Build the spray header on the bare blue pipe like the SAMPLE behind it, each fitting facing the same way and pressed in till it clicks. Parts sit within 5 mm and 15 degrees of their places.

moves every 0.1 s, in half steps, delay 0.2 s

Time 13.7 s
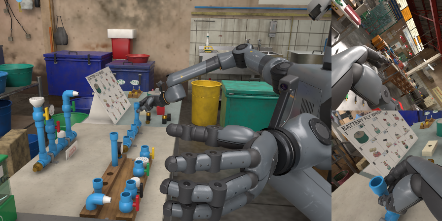C516 R467602592421557477474503597013t517531623i525562625m506561624r486542557e586531574 L504534325400493501501499600096t517513622i529394623m506393625r482393621e613600346

L491500508
R496542499
R496530499
R496516499
R496504499
R498494499
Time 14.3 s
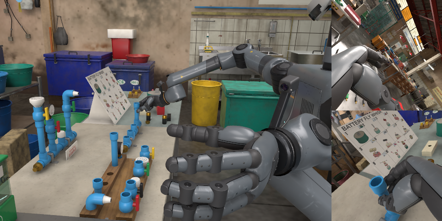C516 R467602592422558477474504597013t516532623i525562626m506561624r486542557e587530574 L504534325400493501501499600096t517513622i529394623m506393625r482393621e613600346

R498492499
hold
R500494500 L500500500
hold
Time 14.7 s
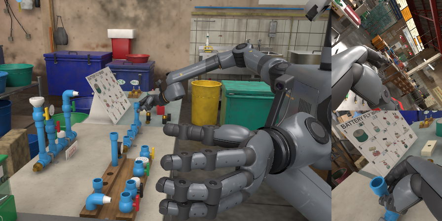C516 R467601592423560476474505597013t515532623i525562626m506561625r486542557e587529574 L503534326400493501501499600096t517513622i529394623m506393625r482393621e613600346

Rt507538482i498476490m500481490
Rt502514496i499492498m500493497
Rt500499500i500501500m500501500
Rt500499500i500501500m500502500
Rt500499500i500502500m500502500
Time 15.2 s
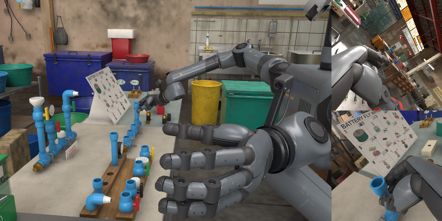C516 R467601592423559476474505596015t515531623i525562626m506561625r486542557e587529574 L503534326400493501501499600096t517513622i529394623m506393625r482393621e613600346

Rt501499500i500502500m500502500
R500500500t501496500i501506499m500505500r500499501
Rt502490500i501510499m500511500r500499505
Rt502487500i501513499m500515500r500498506
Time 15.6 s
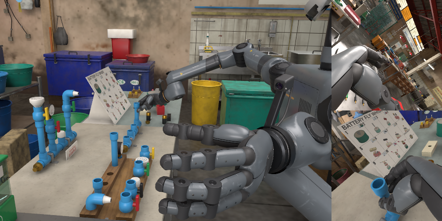C516 R467600592423559476474505596020t514528623i525565626m506564625r486542557e587529574 L503534326400493501501499600096t517513622i529394623m506393625r482393621e613600346

Rm500510499r500498506
Rt501495500r500499505
Ri500501500m500501500
hold
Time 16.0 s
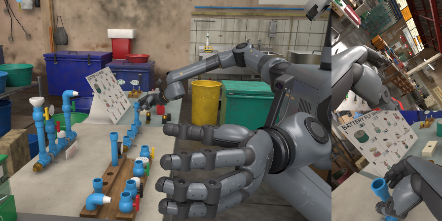C516 R467600592423559476474505596045t516516623i526578625m506578625r487540563e587529574 L503534326400493501501499600096t517513622i529394623m506393625r482393621e613600346

Rr500500501
hold
R498500499r500500501
R501496498
R511480502
R524464506 L501500498
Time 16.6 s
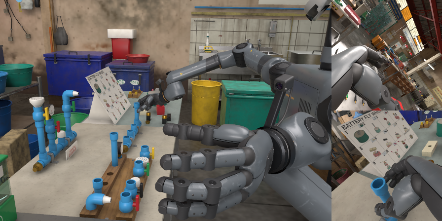C516 R467600592423559476474505596047t517515623i526578625m506578625r487540567e587529574 L503534326400493501501499600096t517513622i529394623m506393625r482393621e613600346

R536450505
R541448496
R539464462500502500500 L500500500
R535484424502504501500
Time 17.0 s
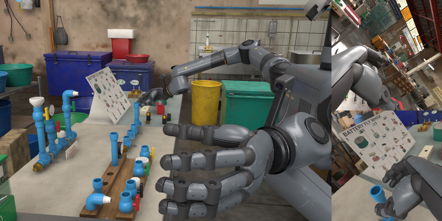C516 R474591593423559476474505596047t517515623i526578625m506578625r487540567e597525575 L503534326400493501501499600096t517513622i529394623m506393625r482393621e613600346

R525498402502504501500
R516504394502504501500
R510508392502504501500
R504508392502506501500e463500497
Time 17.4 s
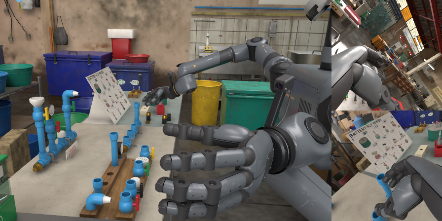C516 R480589574422559479477504597047t517515623i526578625m506578625r487540567e601523575 L503534326400493501501499600096t517513622i529394623m506393625r482393621e613600346

R499506392500506500500e448500492
R493504393500504500500
R492506394502504501500
R489506394502506501500
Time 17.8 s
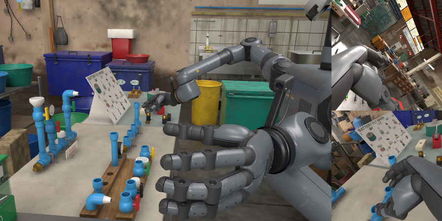C516 R480590551421559483481503598047t517515623i526578625m506578625r487540567e591524573 L503534325400493501501499600096t517513622i529394623m506393625r482393621e613601346

R486506395500506500500 L499500502
R483506395500504500500
R481506395502504501500
R478506395500506503500
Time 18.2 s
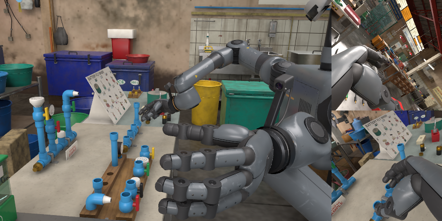C516 R478592528420559487485502599047t517515623i526578625m506578625r487540567e573527567 L503534326400493501501499600096t517513622i529394623m506393625r482393621e613601346

R478506392e412518436 L501500498
R476506394502504501500e416516426
R478506398502504501500
R480506402500504500500
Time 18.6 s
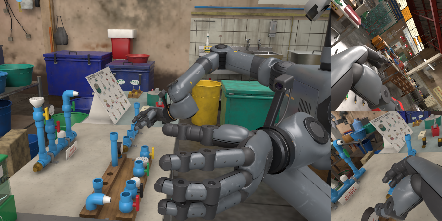C516 R473593505419558490489501599047t517515623i526578625m506578625r487540567e554531554 L503534326400493501501499600096t517513622i529394623m506393625r482393621e613600346

R484504422500504500500
R489502445
R497500473 L500498503
hold
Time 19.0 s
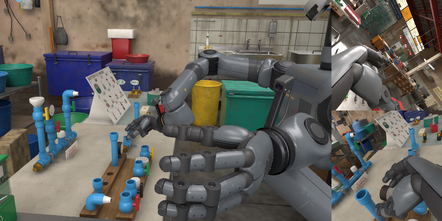C516 R469594488419558493491500600047t517515623i526578625m506578625r487540567e543535540 L503534325400494501501499600096t517513622i529394623m506393625r482393621e613600346

R500500500500500500500
hold
R500500500
R497502500t500503500i500497500m500497500 L501500498
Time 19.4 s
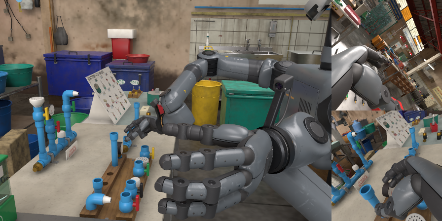C516 R469594487419558493492500600047t517515623i526578625m506578625r487540567e543535539 L503534326400493501501499600096t517513622i529394623m506393625r482393621e613600346

R483510498502498501500t500505500i499495500m500495500
R467522498i499495500m500495500
R462526498t500504500i499494500m500494500
R463526497t500504500i499494500m500494500
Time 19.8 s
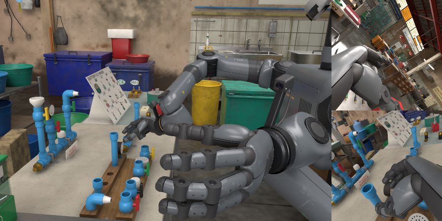C516 R466596487418557493491500600039t517519623i526574625m506574625r487540567e542537537 L503534326400493501501499600096t517513622i529394623m506393625r482393621e613600346

R467522498i499494500m500494500
R473520497t500504500i499494500m500494500
R484510500t500504500i499494500m500494500
Rt500504500i499494500m500494500
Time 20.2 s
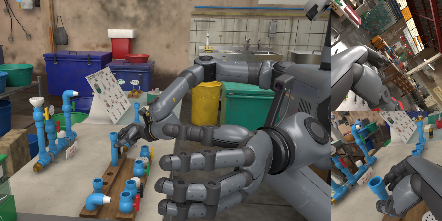C516 R458601486418557493491500600028t517523624i525567625m506567625r487540567e540541533 L503534326400493501501499600096t517513622i529394623m506393625r482393621e613600346

Rt500504500i499493500m500494500
Rt500504500i499493500m500494500
R500500500t500501500i500497499m500499499
Rt501511497i500495497m500495497r500500499
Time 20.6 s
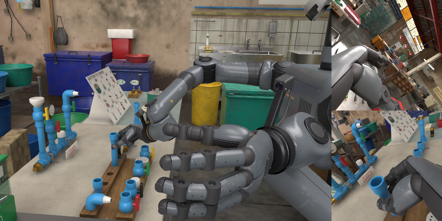C516 R458602486418557492491500600019t517526624i525560626m506561625r487540567e540541533 L503534326400493501501499600096t517513622i529394623m506393625r482393621e613600346

Rt502523493i499490496m500491495r500500497
Rt503530489i499486495m500487494
R500496500t503528490i499486495r500500497
R500478500t504528490i499484494m500486494r500500497
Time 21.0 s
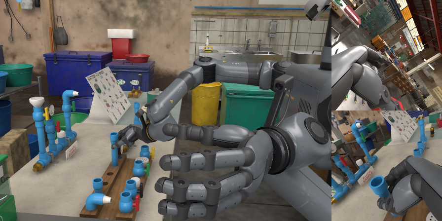C516 R458602486418557492491500600015t516528623i525560625m506560624r487540564e540541533 L503534326400493501501499600096t517513622i529394623m506393625r482393621e613600346

R500456500r500500497
R503442500r500500497
R504438501
R511432509i499485494r500500497
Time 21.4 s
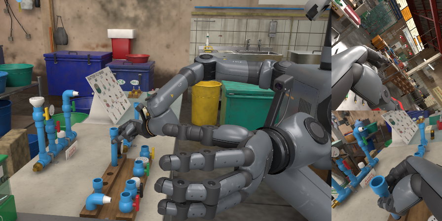C516 R458594486418557492490500600015t516528623i525559625m506560624r487540561e540537534 L503534326400493501501499600096t517513622i529394623m506393625r482393621e613600346

R520432520
R538448544
R554468572r500501499
R551486590
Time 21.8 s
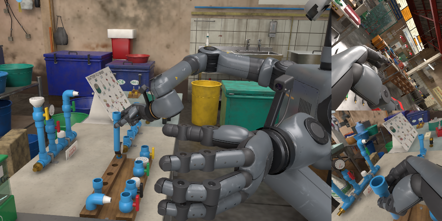C516 R462581491418557492490500600015t516528623i525559625m506560625r487540558e545529541 L503534325400493501501499600096t517513622i529394623m506393625r482393621e613600346

R542496598
R531506601r500501499
R521510601
R511514600
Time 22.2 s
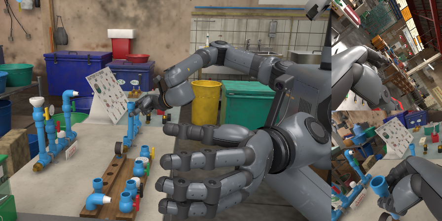C516 R472579511418557492490500600015t516528623i525559625m506560625r487541557e560526558 L503534326400493501501499600096t517513622i529394623m506393625r482393621e613600346

R503516596500502500500
R502516579
R499512555
R499506528
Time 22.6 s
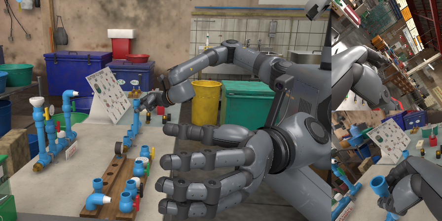C516 R473582531418557493491500600015t516528623i525559625m506560625r487542557e573526567 L503534326400493501501499600096t517513622i529394623m506393625r482393621e613600346

hold
L501500498
hold
R497500500500500497500
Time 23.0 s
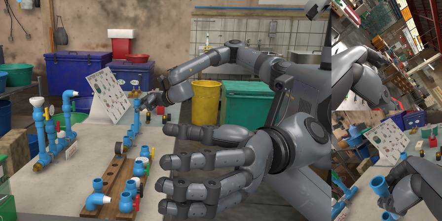C516 R473583535418557493491500600015t516528623i525559625m506560625r487542557e575526568 L503534326400493501501499600096t517513622i529394623m506393625r482393621e613600346

R482500500499500492500
R462502498499500483500
R445504499500500476500
R438504501501500472500e451498468
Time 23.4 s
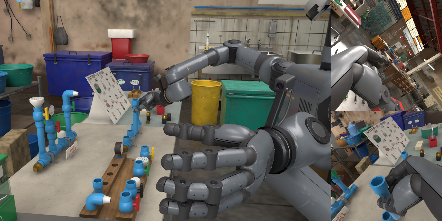C516 R469584535422562493491501600015t516528623i525559625m506560625r487542557e572526566 L503534326400493501501499600096t517513622i529394623m506393625r482393621e613600346

R448510499500500476500
R462516498499500483500
R480520501499500492500 L499498502
R493518502
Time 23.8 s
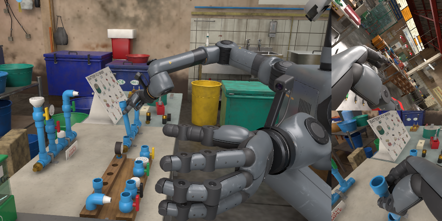C516 R458587535434575493492502600015t516528623i525559625m506560625r487542557e562527560 L503534325400494501501499600096t517513622i529394623m506393625r482393621e613601346

R494512500
R492506501500500503500
R504502501499500513500
R521504503497500521500
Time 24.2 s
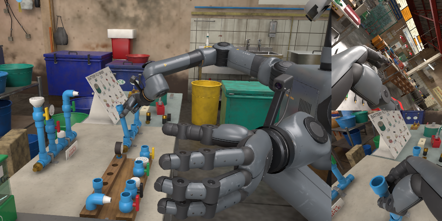C516 R456590535434575493492502600015t516528623i525559625m506560625r487542557e560528559 L503534326400493501501499600096t517513622i529394623m506393625r482393621e613601346

R530508502497500527500
R530512502497500527500
R517510499 L501500498
R504502498499500504500 L501502498
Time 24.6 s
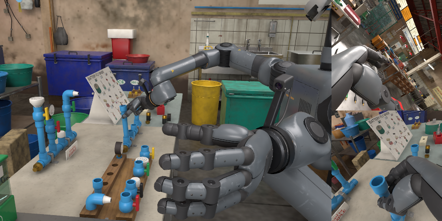C516 R461591535422562491491503600015t516528623i525559625m506560625r487542557e565529563 L503534326400493501501499600096t517513622i529394623m506393625r482393621e613601346

R500500497
hold
R500502500t505533486i499482493m500484492r500501500
R500510500t508546475i498475488m500477487
R500520500t508548473i498474487m500476486
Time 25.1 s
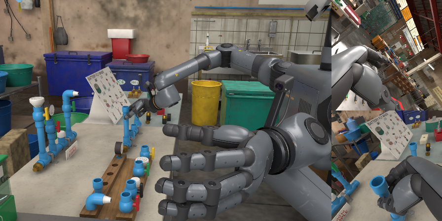C516 R461591535421560491491503600015t516528623i525559625m506560625r487542557e566529563 L503534326400493501501499600096t517513622i529394623m506393625r482393621e613601346

R500526500t509549472i498472486m500475486
R501528498
R500538500
R499546502t507548472m500474485
